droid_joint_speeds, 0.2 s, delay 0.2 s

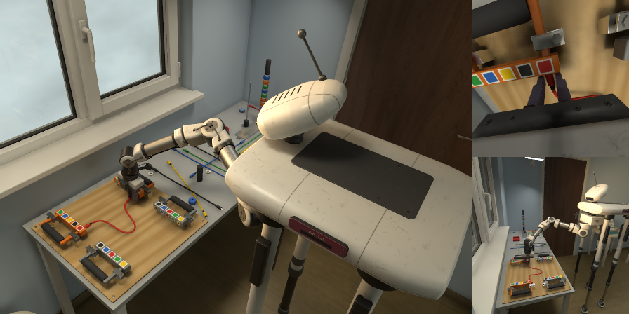R joints 33 103 -117 83 -76 64 135, 836 29 48, 7 -2 -100, -100 1 -7, 21. Torso joints 579. Base. Camera -152 743 1155, 44 -67 -60, -80 -60 7

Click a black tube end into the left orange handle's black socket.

[0.26, 0.25, 0.18, 0.34, 0.11, 0.10, -0.22, 0.78, 0.000, 0.000, 0.000, 0.00]
